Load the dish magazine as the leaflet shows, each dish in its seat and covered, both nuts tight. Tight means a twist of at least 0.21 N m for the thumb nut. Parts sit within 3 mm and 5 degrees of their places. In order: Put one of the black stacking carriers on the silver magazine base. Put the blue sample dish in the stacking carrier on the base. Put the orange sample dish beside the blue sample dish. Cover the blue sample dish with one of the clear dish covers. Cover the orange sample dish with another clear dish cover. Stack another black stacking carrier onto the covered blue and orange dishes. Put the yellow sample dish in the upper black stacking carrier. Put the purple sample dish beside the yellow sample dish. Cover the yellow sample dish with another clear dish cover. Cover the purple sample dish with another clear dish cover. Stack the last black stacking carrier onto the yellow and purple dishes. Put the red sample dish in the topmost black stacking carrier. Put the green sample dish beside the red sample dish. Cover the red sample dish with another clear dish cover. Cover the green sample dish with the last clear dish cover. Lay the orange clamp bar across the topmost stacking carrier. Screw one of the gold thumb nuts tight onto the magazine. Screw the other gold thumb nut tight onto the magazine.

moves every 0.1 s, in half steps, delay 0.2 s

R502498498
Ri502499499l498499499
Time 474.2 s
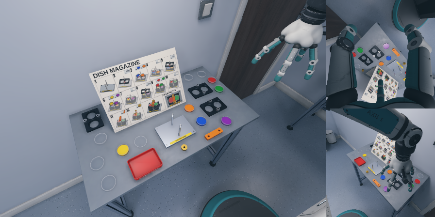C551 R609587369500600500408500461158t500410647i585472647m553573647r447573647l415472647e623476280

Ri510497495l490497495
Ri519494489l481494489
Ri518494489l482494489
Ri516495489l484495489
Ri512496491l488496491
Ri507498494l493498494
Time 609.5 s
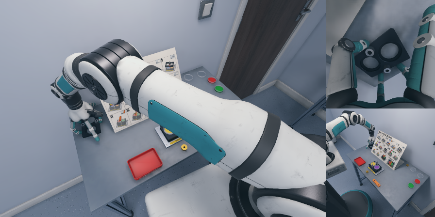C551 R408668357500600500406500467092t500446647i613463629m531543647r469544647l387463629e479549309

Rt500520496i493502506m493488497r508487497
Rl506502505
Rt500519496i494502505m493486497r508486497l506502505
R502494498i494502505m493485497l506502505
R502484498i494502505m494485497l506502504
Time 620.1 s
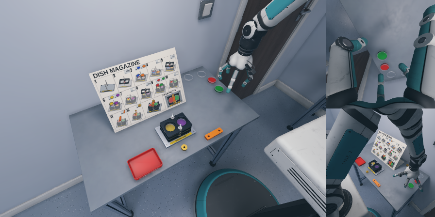C551 R591635404500600500431500572104t500440647i613464630m535549647r465549647l389464631e611492345

R502500502
R499506512t500504500m498497500r502497500
R493516529t500507500m496494500r504494500
R486532554t500510500m494492500r506491500
R479544577t500511500m493491500r507490500
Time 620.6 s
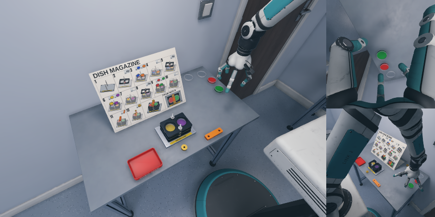C551 R591637406500600500431500572101t500442647i613464630m534547647r466548647l389464631e611493346

R475554594t500507499m496495499r504494499
R472558602t500505499m497496499r502496499l499500499
R473554596t500501500m500499500r500499500
R478548583502500502500t500504499m498497500r502497500l498499498
R485536558t500503500l498499498
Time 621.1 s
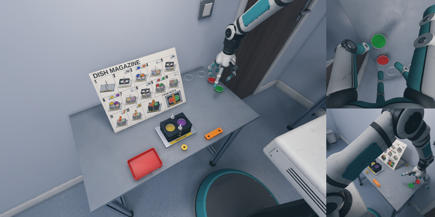C551 R584651430501600499431501572078t500454646i613464630m528538646r472538646l389464631e606512361

R492524533t500510498i497501502m494492499r506493499l501500501
R497510512t500501500i500500499m499499501r501499501l499500499
Ri501499499m500500499r500500499
hold
Rl497499497
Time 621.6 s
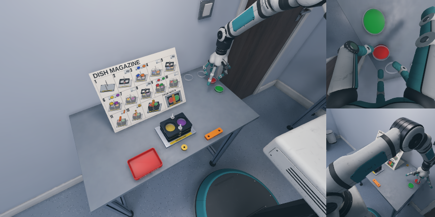C551 R581658442500600500431500572066t500460645i611464631m524534646r476534646l389464631e604527369

R500500500
R500508500
R500518498l498499498
R502528498
R502534498
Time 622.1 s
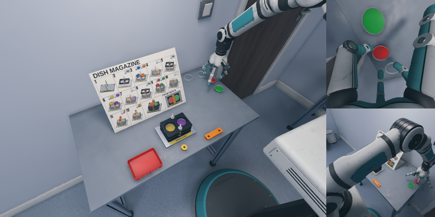C551 R581660442500600500431500572070t500457646i613463629m525535645r475535645l388464630e604528369

R502526500
R502516498
R502506498
hold
hold
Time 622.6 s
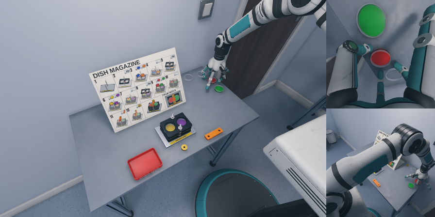C551 R581667442500600500431500572070t500457646i613463629m525535645r475535645l387463629e603533371

Rt500505502m498497501r502497501
Rt500504502
Rt500505501
Rt500508500m498497501r502497501
Rt500508499m498497501r502497501
hold
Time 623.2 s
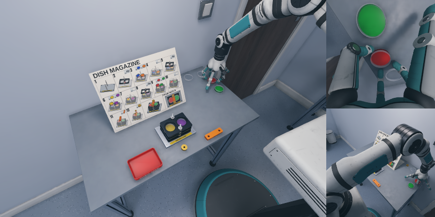C551 R580667442500600500431500572063t500462647i613463629m524532646r476532646l387463629e603534371

Rm498497501r502497501
Rt500501500m497496500r503497500
Rm497496500r503496500
Rm497495499r503496499
Rm496495499r503496499
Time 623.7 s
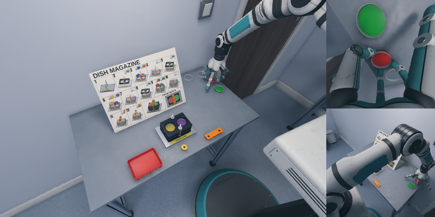C551 R580667442500600500431500572052t500469647i613463629m521529647r479528647l387463629e603534371

Rt500502499m496495498r504496499
Rt500503499m495495498r504496499
R502486500t500505499m494495498r505496499
R502472500t500506498m494495497r506496498
R502464498t500508498m493495498r507496498
R502464498
R500476500
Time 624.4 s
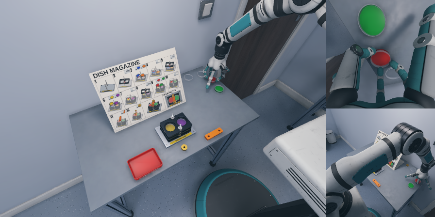C551 R580664442500600500431500572049t500468647i613463629m519526647r480526647l387463629e604531370

hold
hold
hold
R494494485
R482490468500498500500
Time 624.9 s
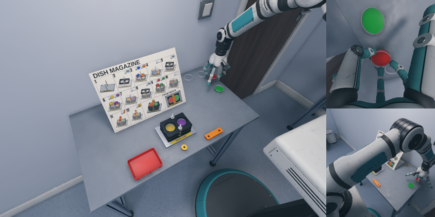C551 R580659442500600500431500572049t500469647i613463629m520527648r481527648l387463629e604528369

R464482448
R451478427
R441474414
R439472409500498500500
R437472409
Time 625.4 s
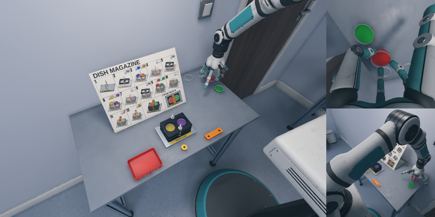C551 R573656431500600500430500572049t500469647i613463629m519527648r481527648l387463629e599521364

R437472409
R437472409
R439472409498498500500
R439472409
R439472409
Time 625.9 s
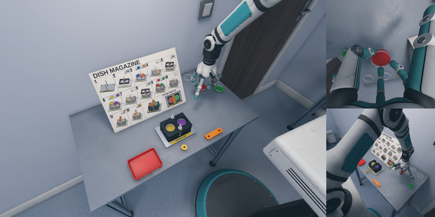C551 R554649406500600501430500571049t500469647i613463629m519527648r481527648l387463629e590508351

R438472407498498502500
R438472407
R437472409500498500500
R437472409
R439472409498498500500
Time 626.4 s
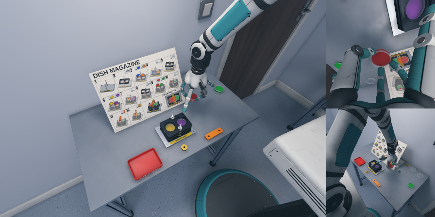C551 R537642380500600500429500570049t500469647i613463629m519527648r481527648l387463629e582499336

R439472409
R437476409
R439486413500498502500
R453520431
R470554453
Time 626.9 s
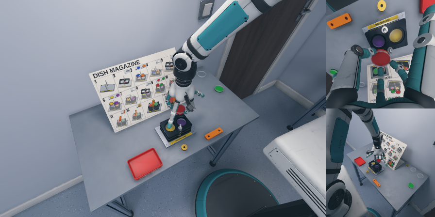C551 R518635355501600500428500569049t500469647i613463629m519527648r481527648l387463629e576495321

R485558478
R497542494
R504520500
hold
hold
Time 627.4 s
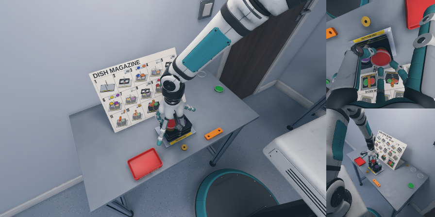C551 R510646344500600501427500569049t500469647i613463629m519527648r481527648l387463629e567502318

R502498498
R502500498
R502506500
R500512500
R500512500
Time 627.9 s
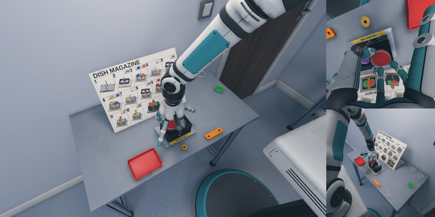C551 R510647344500600500427500569049t500469647i613463629m519527648r481527648l387463629e567502318

R502508500
R504508500
R504508498
R502504498
hold
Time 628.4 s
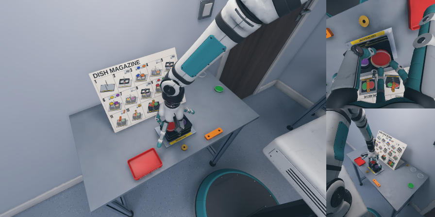C551 R510650344500600500427500569049t500469647i613463629m519527648r481527648l387463629e565505319

Rt500500499m498497498r502497498
Rt500500498m497496498r502496498
Rt500491498m506509498r495507498
Rt500489498m506510498r494510498
Rt500486499m507512498r492512498
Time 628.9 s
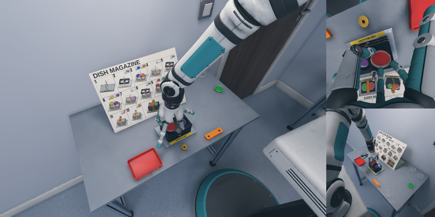C551 R510651344500600500427500569049t500468647i613463629m520526647r481526647l387463629e565505319

R502496500500498500500t500494500m503505500r496506500
Rm501501500r499501500
Rt500502501r501499501
R504494500m499498500
R504482500
